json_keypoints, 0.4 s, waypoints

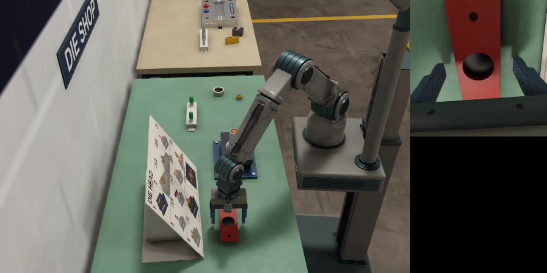R 412 422 33, 1 0 -100, 99 10 1, 88. Base. Camera 365 1414 1155, 9 -78 -62, -100 -9 -3
{"arm": {"points": [411.0, 421.9, 153.3, 358.3, 416.6, 32.9, 465.4, 427.8, 33.7]}, "base": [0.0, 0.0, 0.000]}

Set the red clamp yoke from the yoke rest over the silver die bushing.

{"arm": {"points": [410.9, 421.9, 141.7, 358.2, 416.5, 21.3, 465.3, 427.8, 22.1]}}
